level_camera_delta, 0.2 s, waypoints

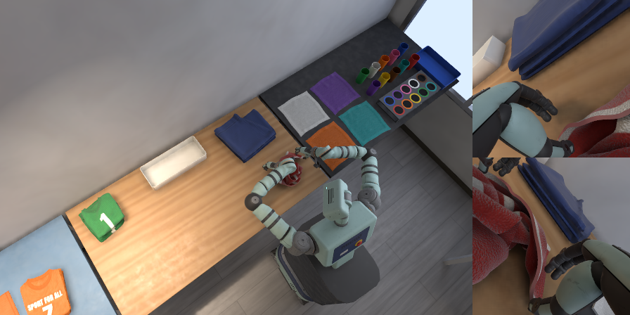R 497 1854 817, -8 100 6, -83 -10 55, 38, tips 13 14 104, 18 64 105, 4 64 105. L 310 1852 718, 9 100 -5, 89 -10 -45, 38, tips 13 -14 104, 18 -65 105, 4 -65 105. Base. Camera 2662, 5 92 39, 100 -5 0

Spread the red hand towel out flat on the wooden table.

R500506498500499500499t500500500i499500500m500500500 L500506500501500500501t500500500i500500500m500500500 B500499500
